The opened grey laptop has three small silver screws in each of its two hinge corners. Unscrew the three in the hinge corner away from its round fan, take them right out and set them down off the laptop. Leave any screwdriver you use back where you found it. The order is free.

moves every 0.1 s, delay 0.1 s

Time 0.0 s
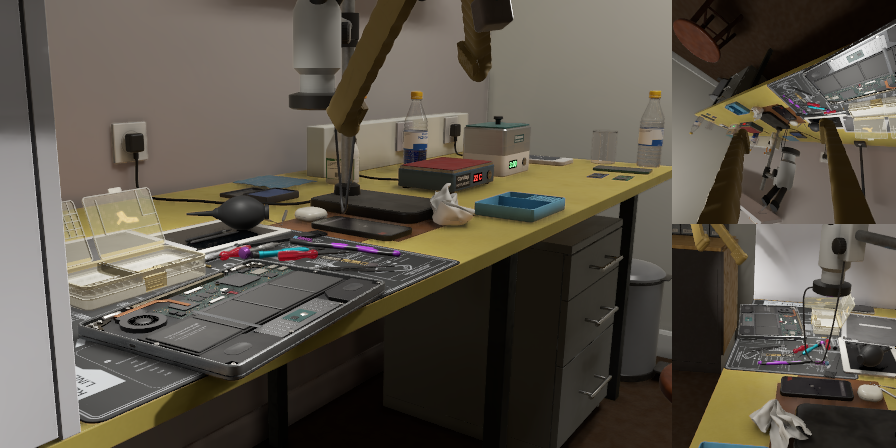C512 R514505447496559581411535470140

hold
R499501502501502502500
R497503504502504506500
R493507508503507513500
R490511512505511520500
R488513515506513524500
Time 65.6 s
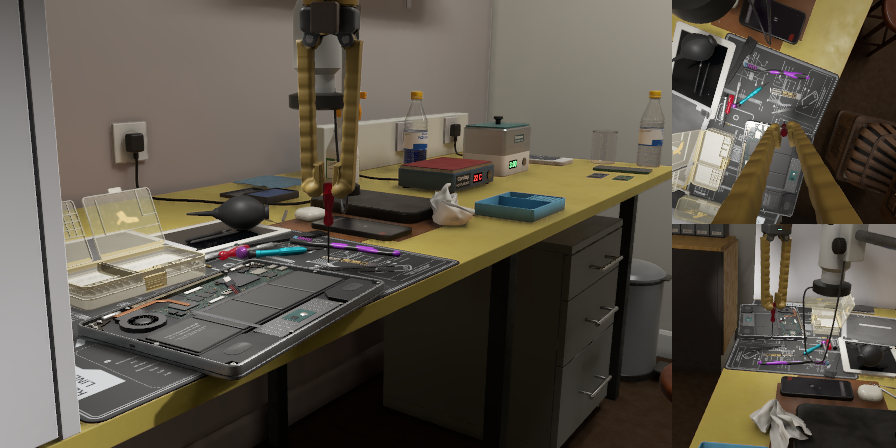C512 R492538477499600501596501471012

R499509501499521499500
R499504500500512500500
hold
hold
R500501500500500500500
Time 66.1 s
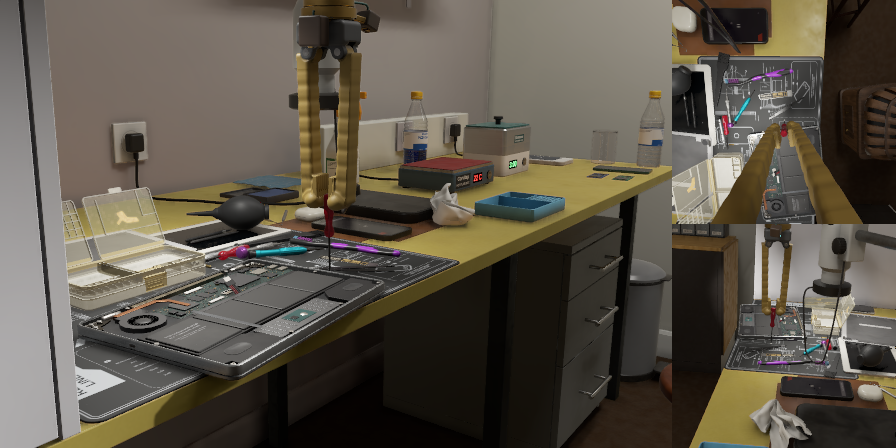C512 R492540477500600500587500451012

hold
hold
R502501499
R503501498
R505502497
R505502497
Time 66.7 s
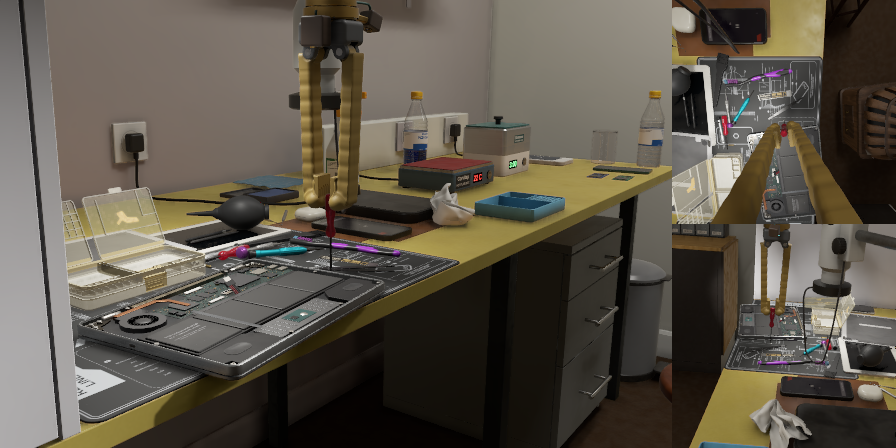C512 R493540477500600500587500450012

R506501497
R506500496
R507500496
R507499496
R506497496
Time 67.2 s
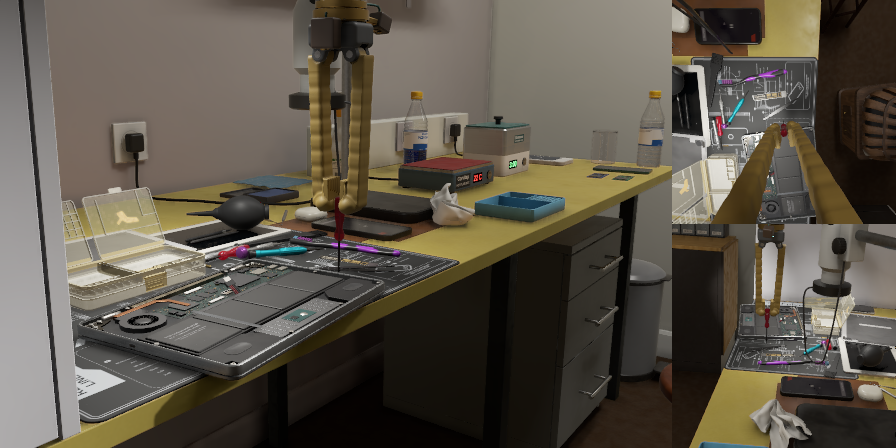C512 R496541475500600500587500451012

R505494497
R503490498
R501488500
R500491500
hold
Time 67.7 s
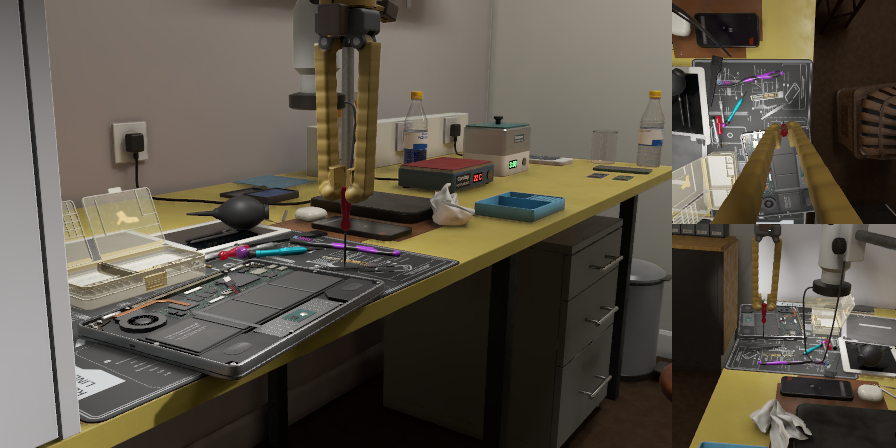C512 R498536474500600500587500451012

hold
hold
R497498501500504500500
R493496501500510501500
R486495502501520503500
R481494504501530504500
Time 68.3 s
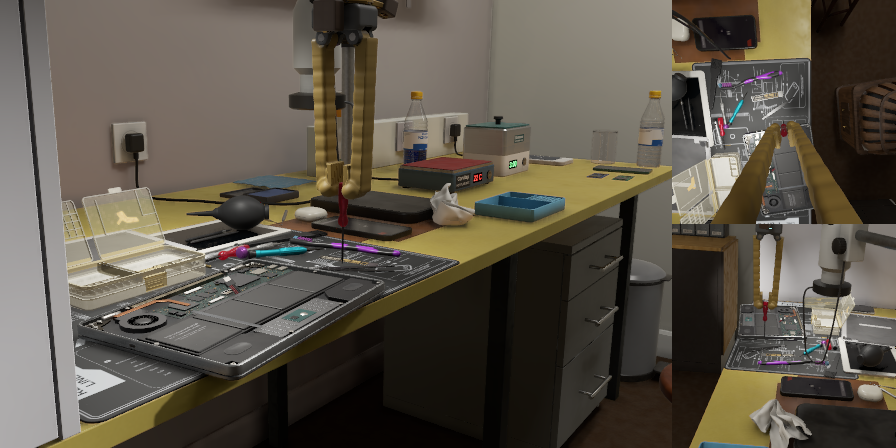C512 R496535474499600500581501441012

R477496505500536504500
R476499505499539505500
R475500504499541505500
R474499504500542505500
R475500504500541505500
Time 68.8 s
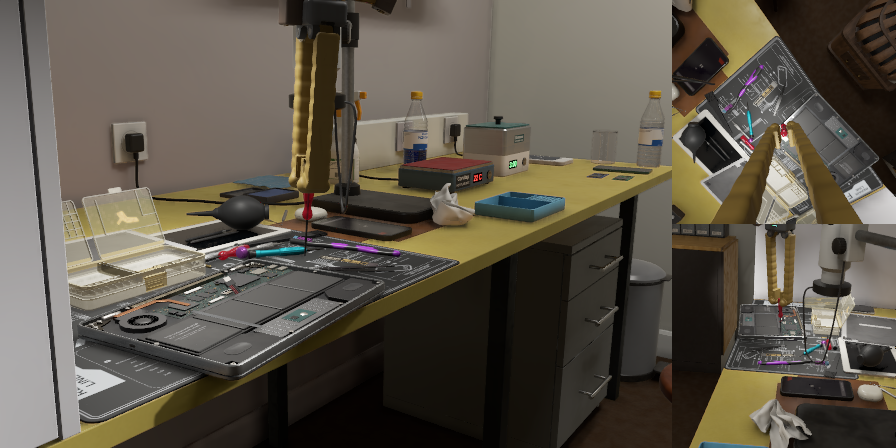C512 R483534477493600503523504403012

R475500504500539505500
R476500503499537505500
R478500503499533504500
R484502503500522503500
R490503503500511502500
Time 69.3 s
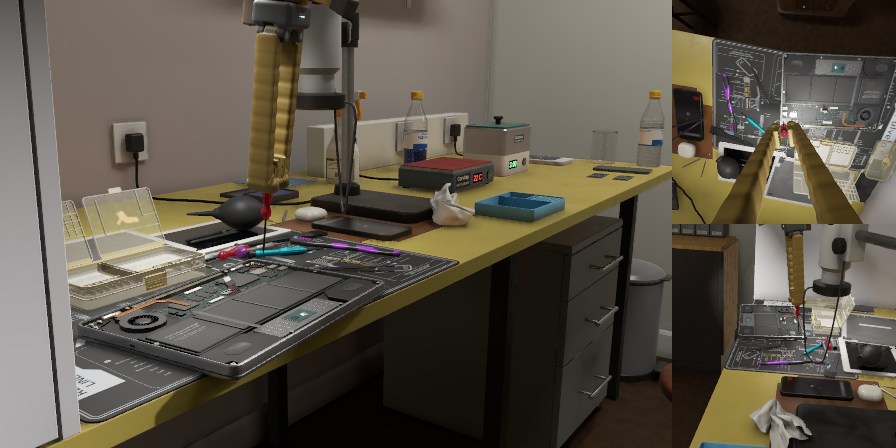C512 R470534479489599508457502410012

R496502502500504501500
R499501500
hold
R500500500
hold
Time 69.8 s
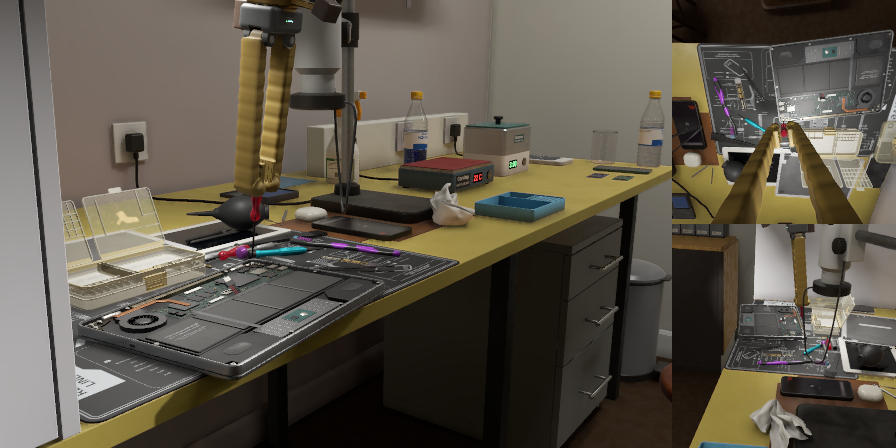C512 R468535479489599509452502412012

hold
R500505500
R499511500500497499500
R500509500502482498500
R501502500504466497500
R501502500505458497500
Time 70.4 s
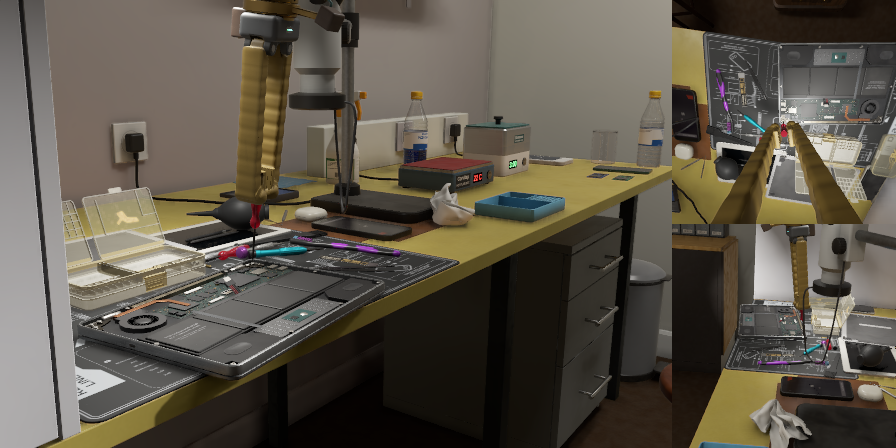C512 R468538479489599509476506403012

R501502500505456496500
R500502500505455496500
R500502500505455496500
R500502500505456496500
R501502500505456496500
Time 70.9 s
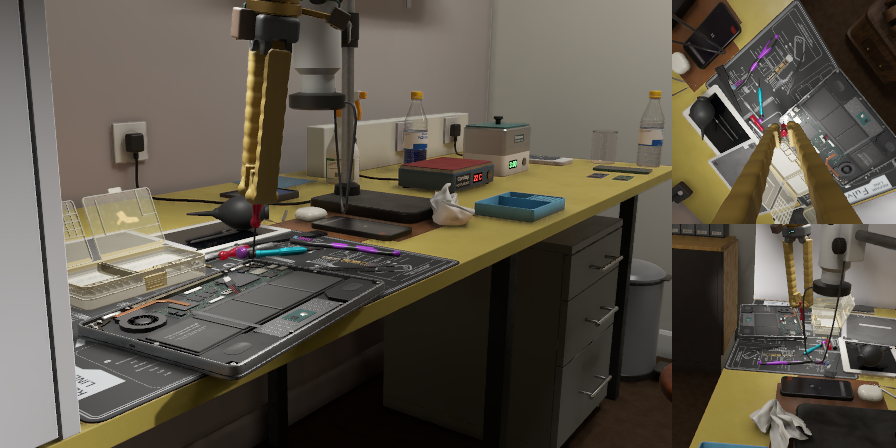C512 R468538479489599509556514418012

R501502501505456496500
R500502501505456496500
R500502500505456496500
R500502500505456496500
R500502500505456496500
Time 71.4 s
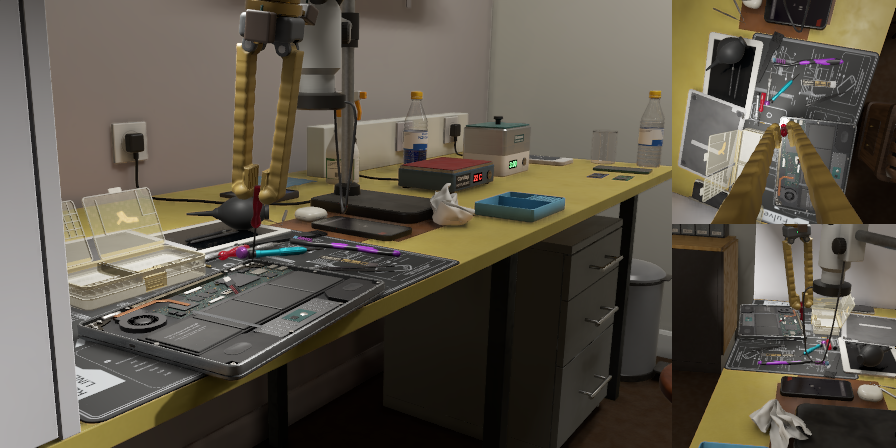C512 R469538480489599509598512487012

R500502500505456496500
R500502500505456496500
R500502501504456496500
R500502501504456496500
R500502500505455496500
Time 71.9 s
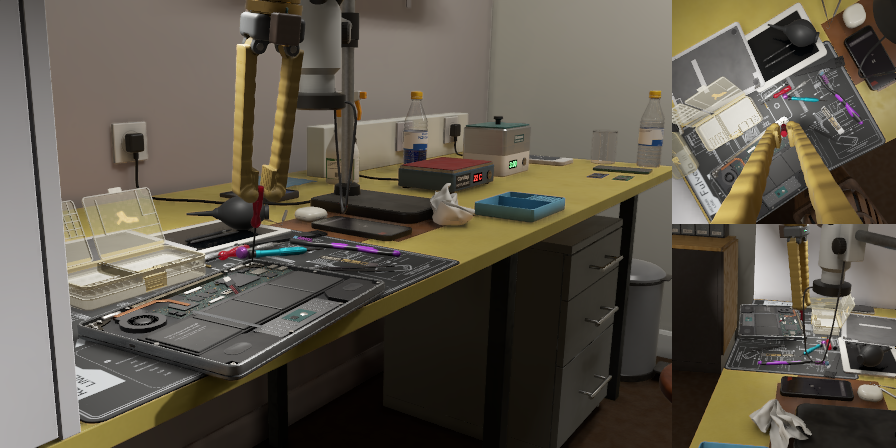C512 R469538480489599508577504564012

R500502500506456496500
R500502500505456496500
R500502500505456496500
R499502500505456496500
R499502500505456496500
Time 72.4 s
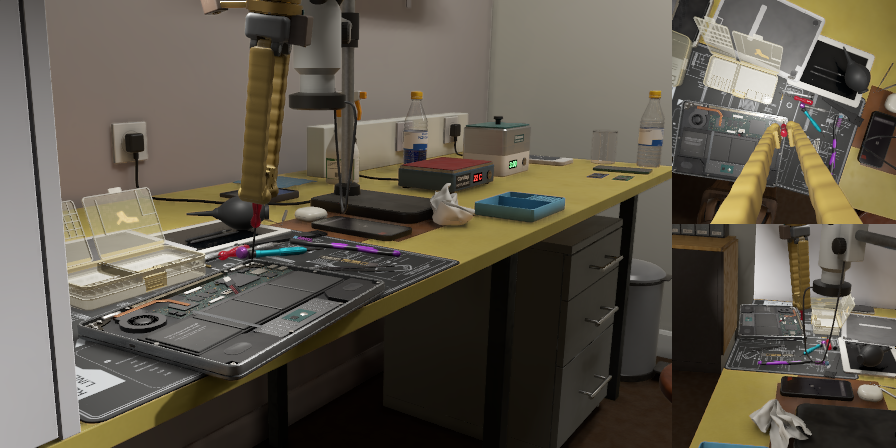C512 R468538480489599509505492600012

R499502500505456496500
R500502500505456496500
R500502500505455496500
R500502500505455496500
R500502499505456496500
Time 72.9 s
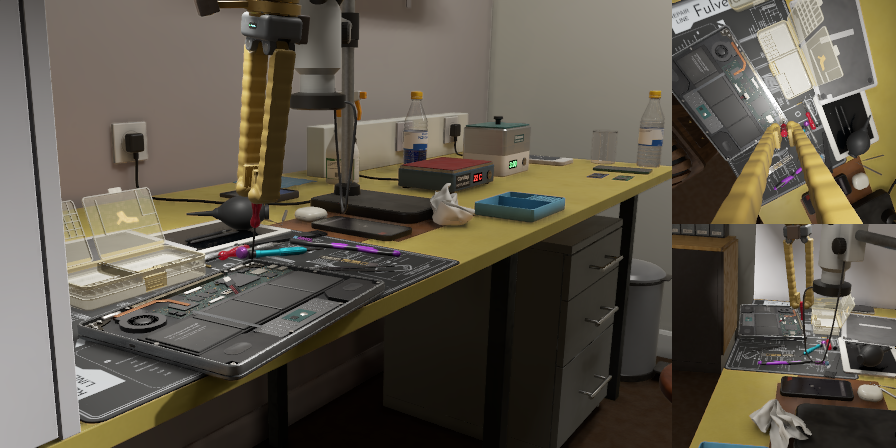C512 R468538480489599508429486569012

R500502499505456496500
R500502499505456496500
R500502500505456496500
R500502500505456496500
R500502500505456496500
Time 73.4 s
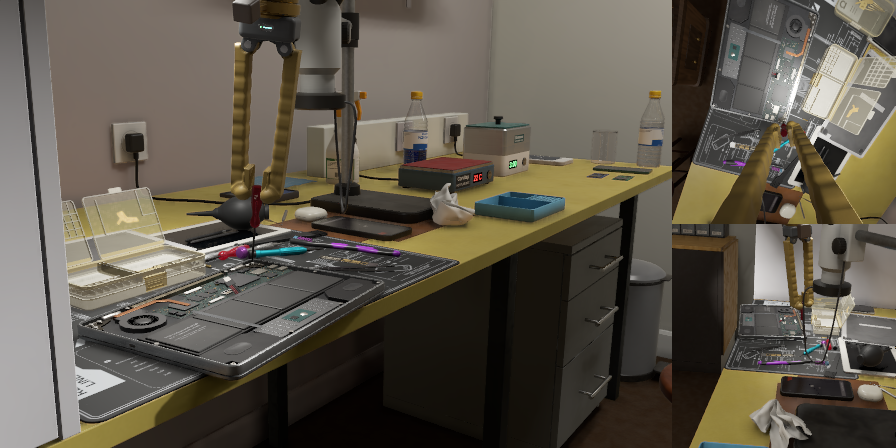C512 R468538480489599509401490494012

R500502499505456496500
R500501499504459497500
R500496500502474498500
R500491500500493500500
R500491500498516501500
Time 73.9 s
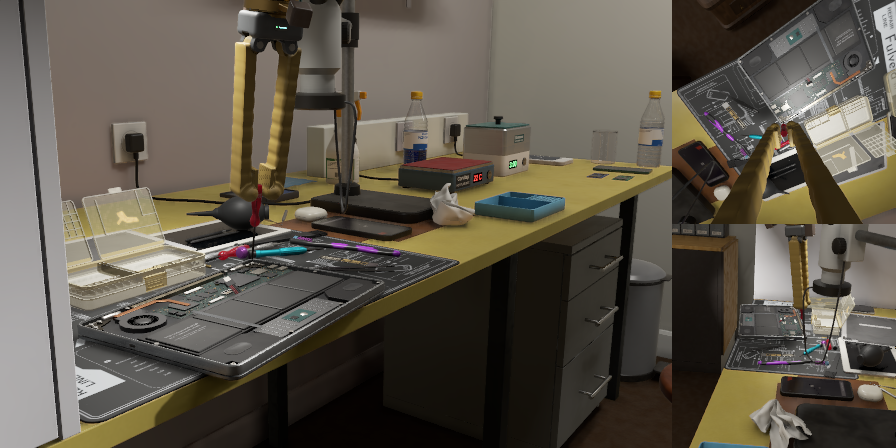C512 R468536480489599508418496442012

R500496500496535503500
R500500500496543503500
R501500500495544504500
R500499500495544504500
R500499501495544504500
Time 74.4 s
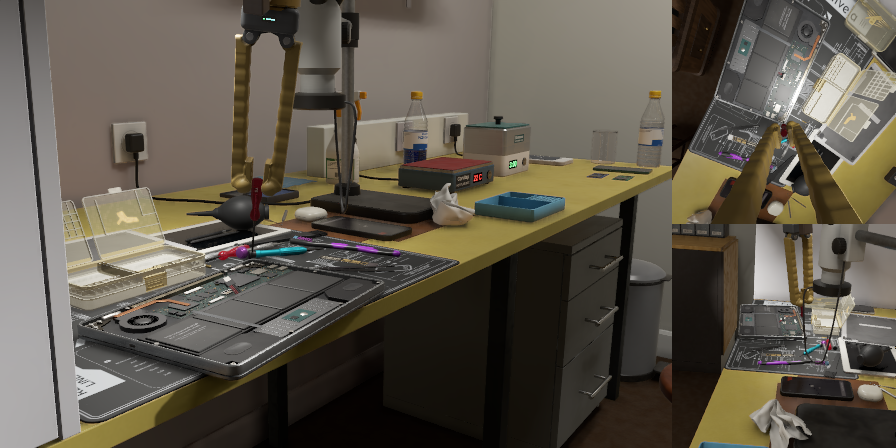C512 R468535480489599508402487514012

R500500500495543503500
R501500500495543503500
R501500500495544504500
R500499500495544504500
R500499500495544504500
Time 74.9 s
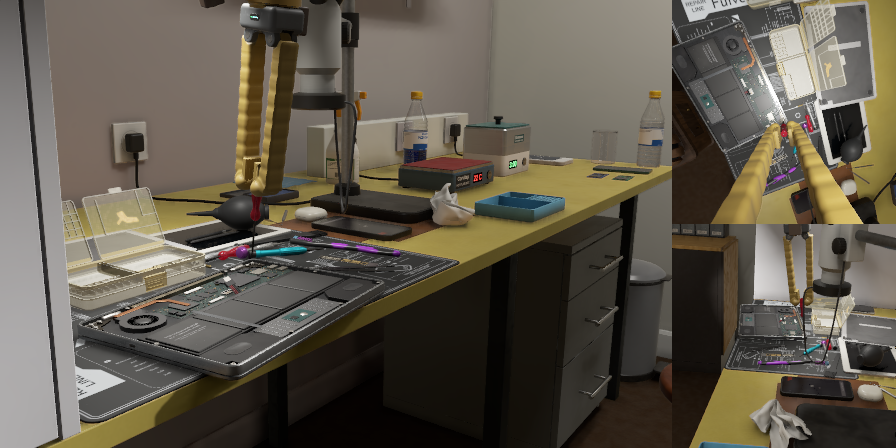C512 R468535480489599508445487582012

R500500500495544503500
R501500500495544503500
R501500500495544504500
R500499500495544504500
R500500500495544504500
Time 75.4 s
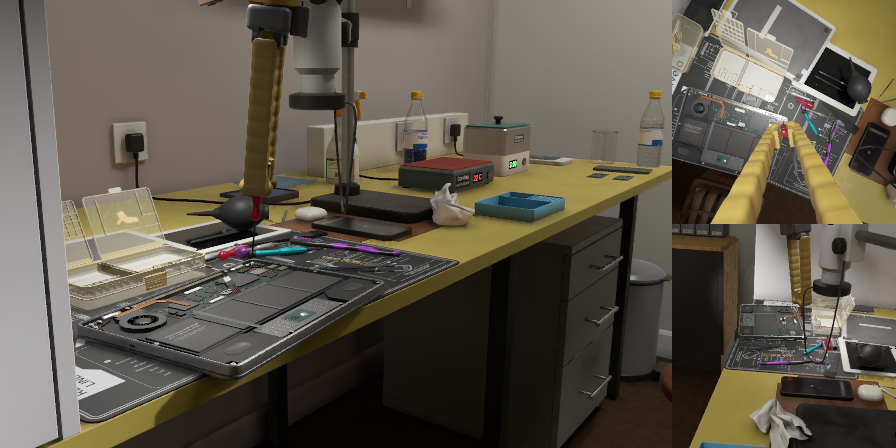C512 R468535480489599509525494597012

R500500500495544504500
R501500500495543504500
R500499500495543504500
R500499499495544504500
R500500499495544503500
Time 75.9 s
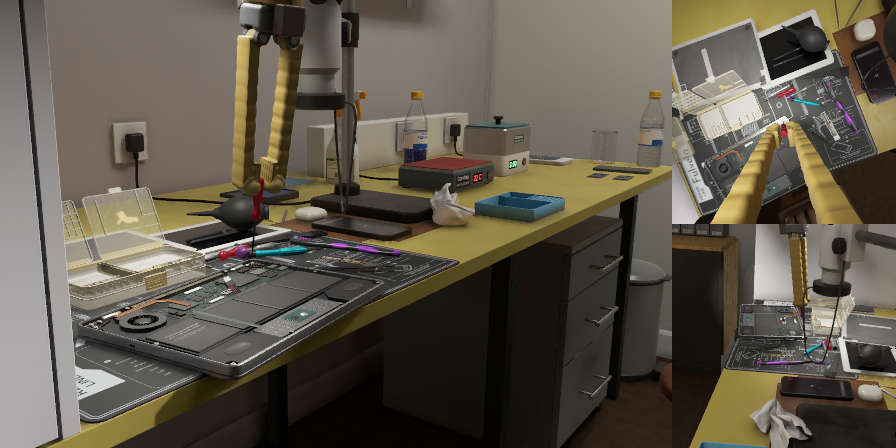C512 R469535480489599509588506548012

R500500500495544503500
R500500500495544504500
R500499499495544504500
R500499499495544504500
R500500500495544504500
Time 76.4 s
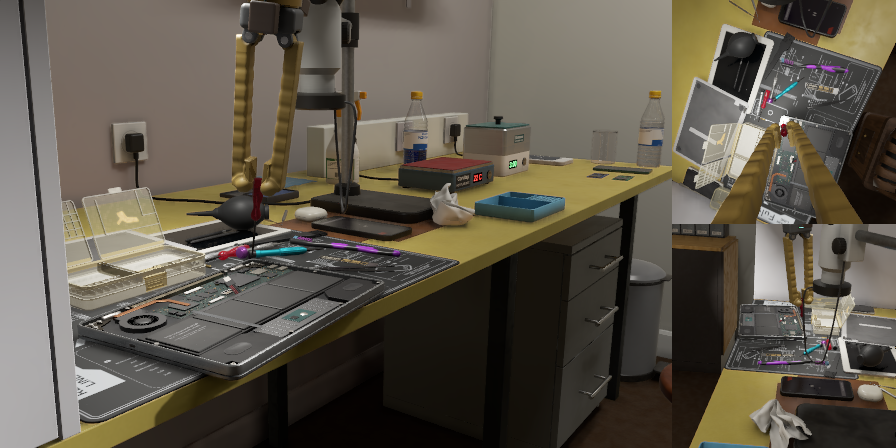C512 R468535479489599508596513475012

R500500500496544504500
R500500500496544504500
R500499500495544504500
R500499500495544504500
R499499500495543504500
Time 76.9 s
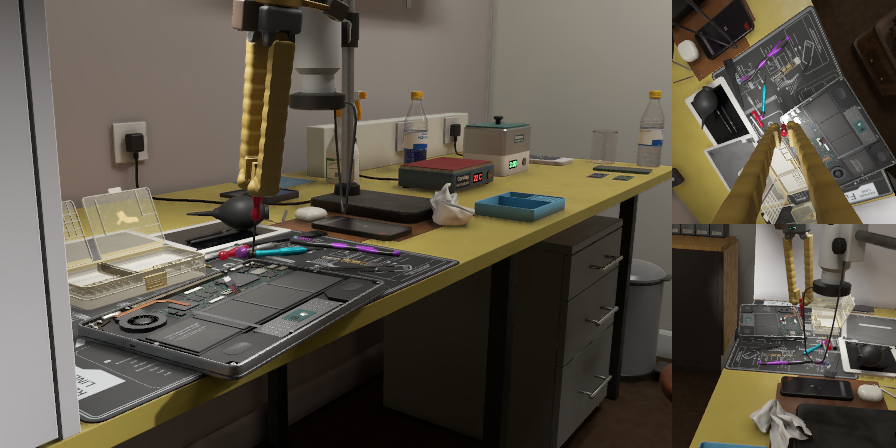C512 R469535479489599509537512408012

R499500500495543504500
R500500500495544504500
R500500500495544503500
R500499500496541503500
R500500500497526502500
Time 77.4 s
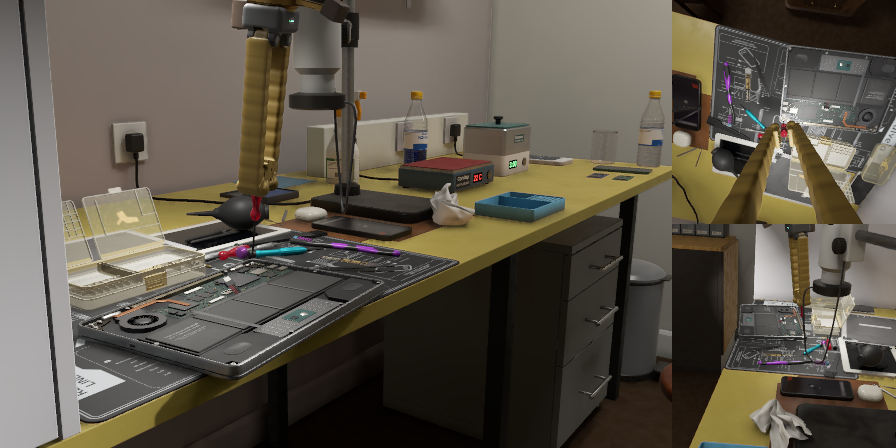C512 R468535479489599509459503409012

R500499500499509501500
R500500500
hold
R500501500
R500505500
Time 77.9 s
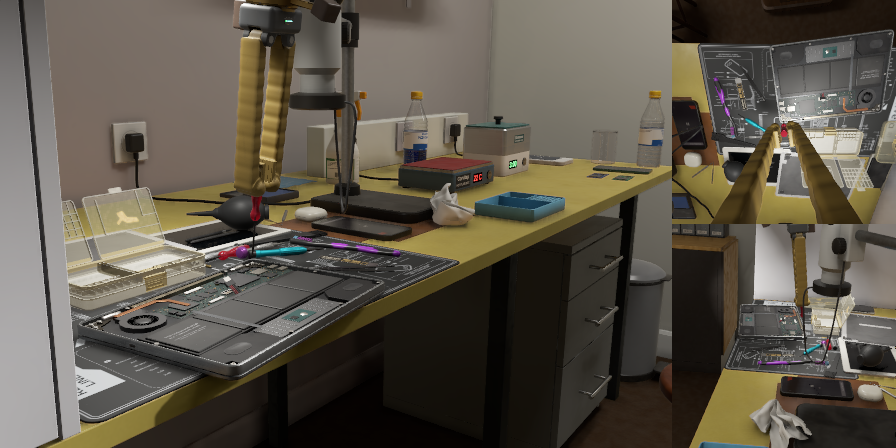C512 R468535479489599509452502413012

R499510501500497500500
R499508501502482499500
R500502500504466497500
R501502499505458496500
R501502499505456496500
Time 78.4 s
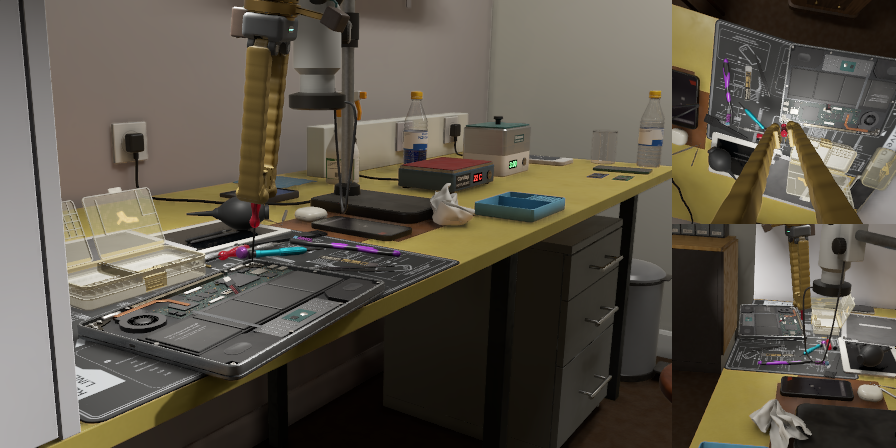C512 R468538480489599509492508401012

R501502500505455496500
R501502500505455496500
R501502500505456496500
R500502500505456496500
R500502500505456495500
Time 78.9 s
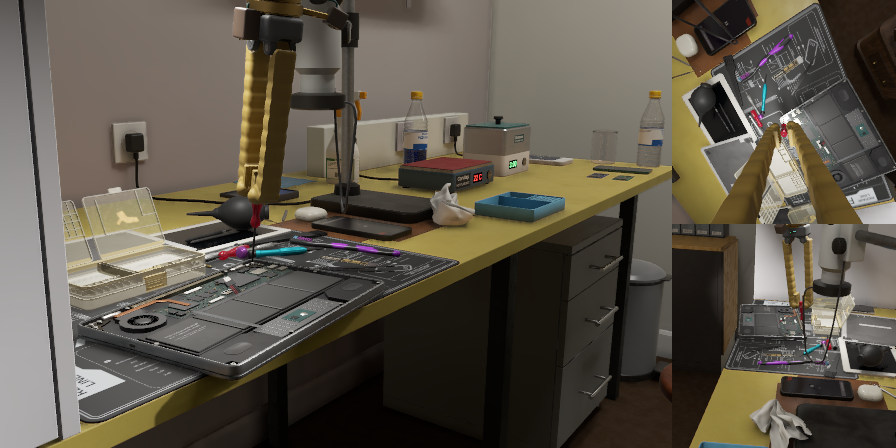C512 R468538479488599509568514428012

R500502500505456496500
R500502500505455496500
R500502501505455496500
R500502501505456496500
R500502500505456496500
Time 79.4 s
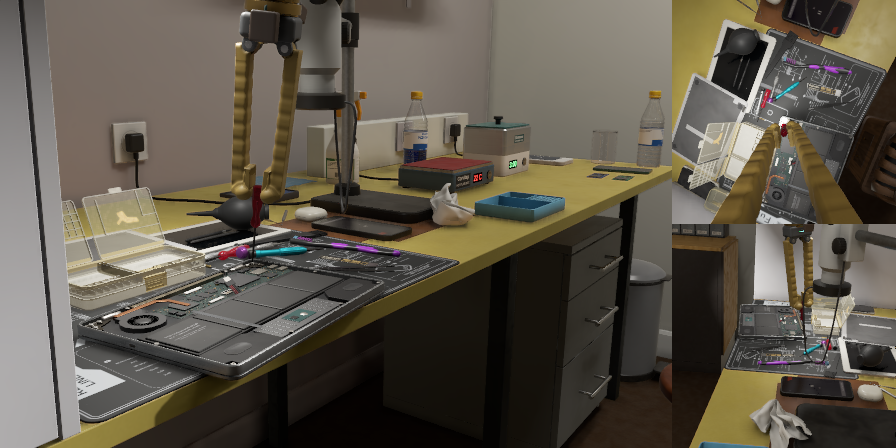C512 R468538480489599508599511503012

R500502500505455496500
R500502500505455496500
R500502500505456497500
R500502500505456496500
R500502500505456496500
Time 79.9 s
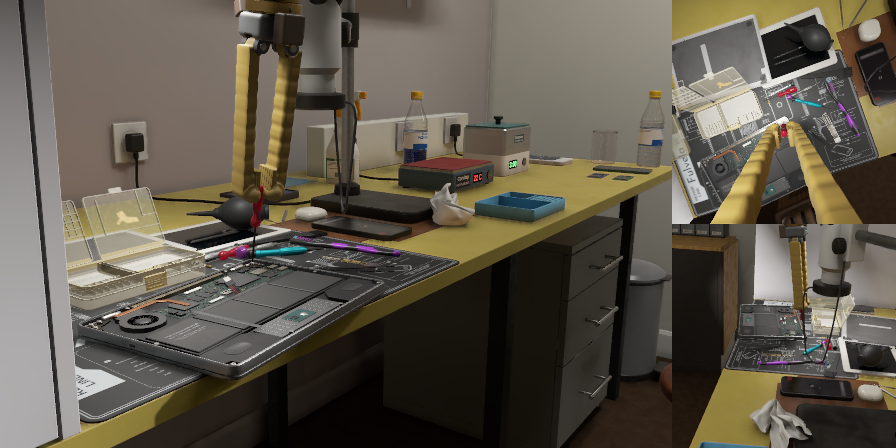C512 R468538480489599509571502570012

R500502500505455496500
R500502500505455496500
R500502501505456496500
R500502500505456496500
R500502500505456496500
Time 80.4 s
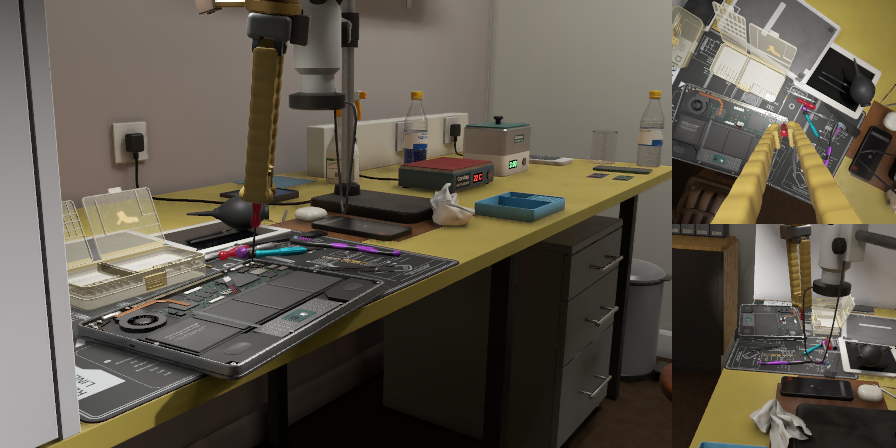C512 R468538480489599508496491600012

R500502500505455496500
R500502500505455496500
R500502500505456496500
R500502500505456496500
R500502500505456496500
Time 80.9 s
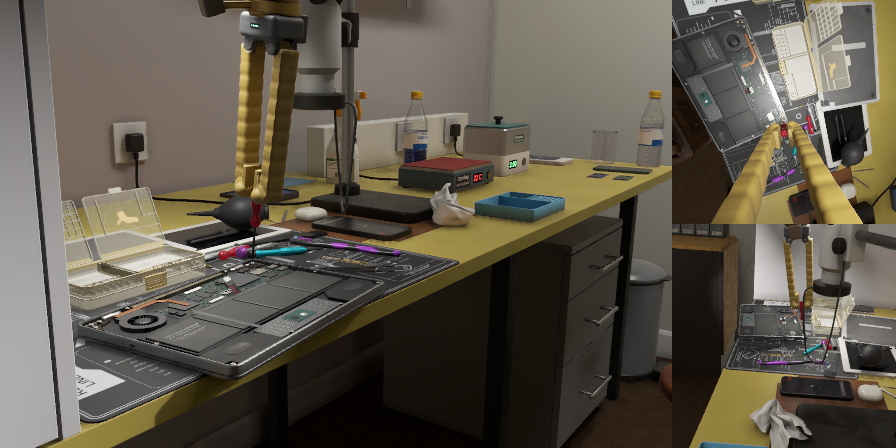C512 R468538480489599509419486557012

R500502500505455496500
R500502500505455496500
R500502500505456496500
R500502499505456496500
R500502499505456496500
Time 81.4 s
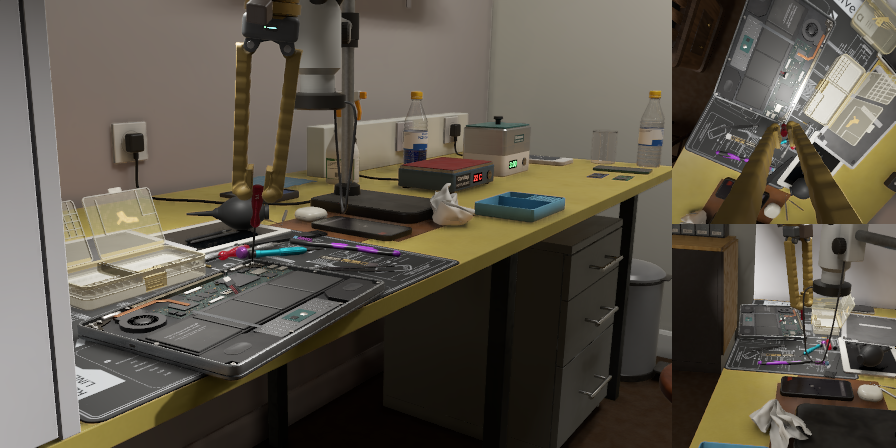C512 R468538480489599509403491477012

R500501500505458496500
R500496500503474498500
R500491500500494500500
R500491500498516502500
R500496500496534503500
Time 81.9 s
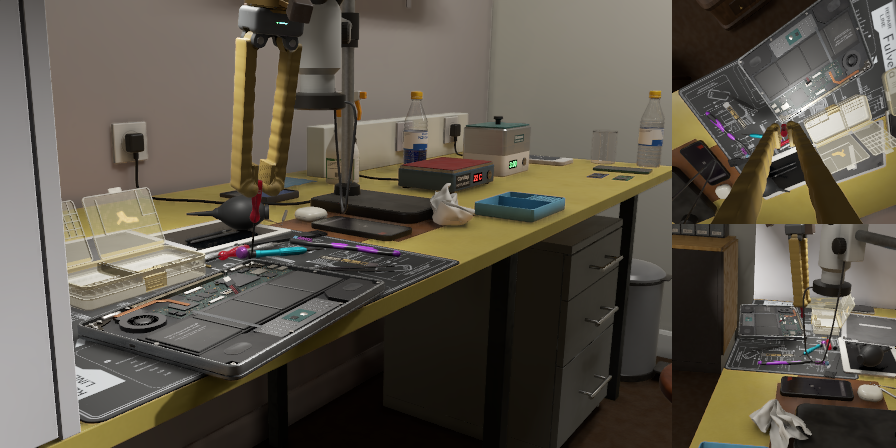C512 R468535480488599509413494451012

R500499500495542503500
R500500500495544503500
R501500500495544503500
R501500500495544504500
R500499500495544504500
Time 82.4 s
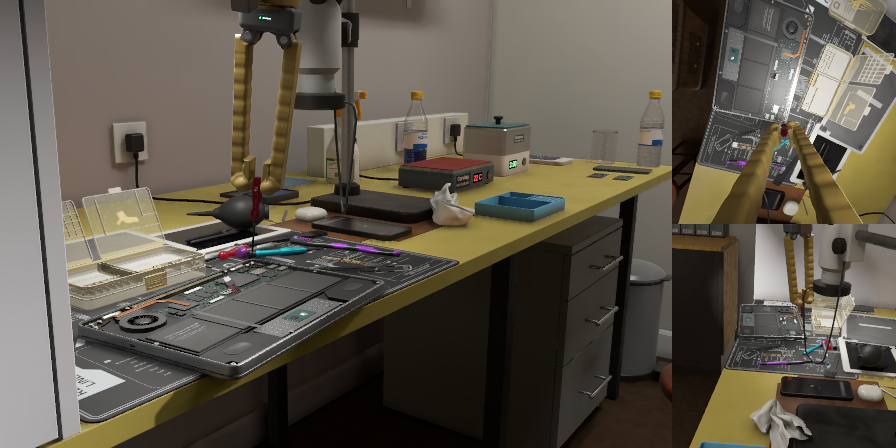C512 R468535480489599508406487530012

R500499500495544504500
R500500500495544503500
R501500500495544503500
R500500500495543504500
R500499500495543504500
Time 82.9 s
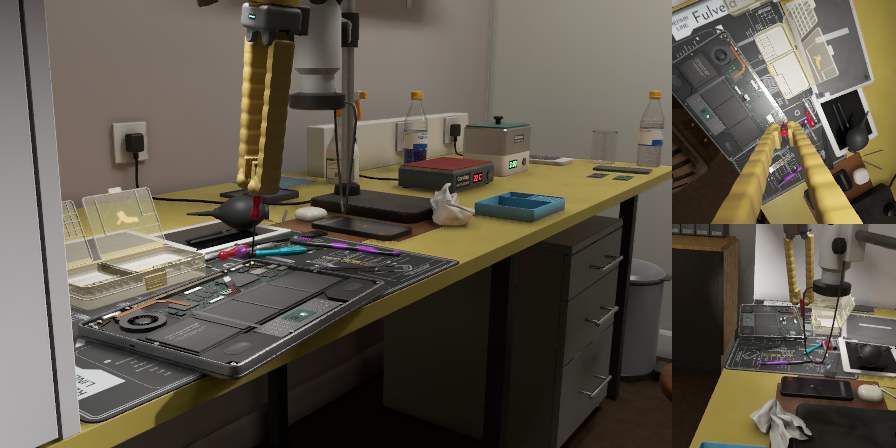C512 R468535480489599508459488590012

R500500500495544504500
R501500500495544503500
R501500499495544503500
R500499499495544504500
R500499500496544504500
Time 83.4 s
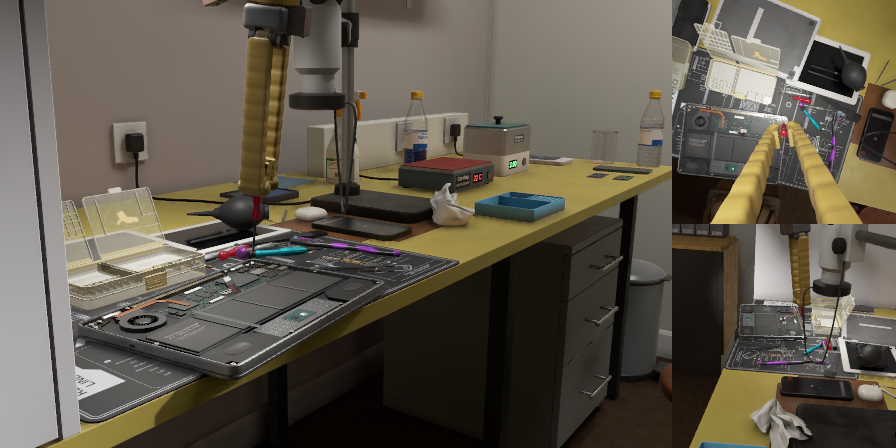C512 R469535480489599508532496595012

R500500500495544504500
R500500500495544504500
R500500500495544504500
R500499500495544504500
R500500499495544504500
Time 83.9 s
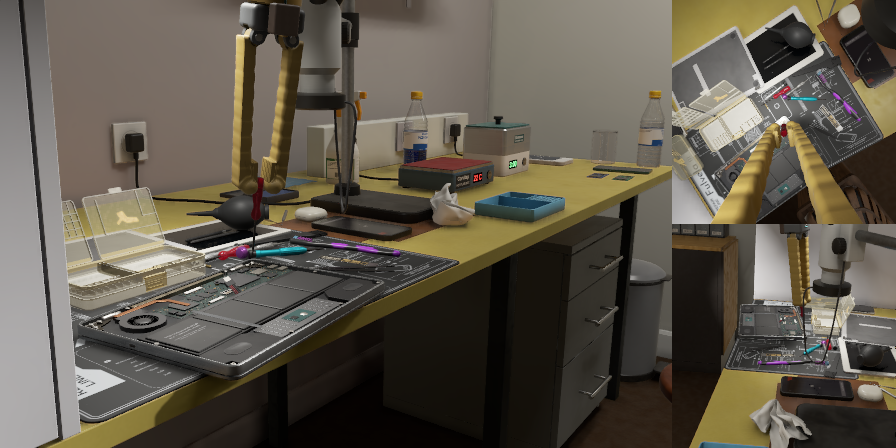C512 R469535480489599509594508532012

R500500500495544504500
R500500500495543504500
R500499500495543504500
R500499500495544504500
R500499500495544504500
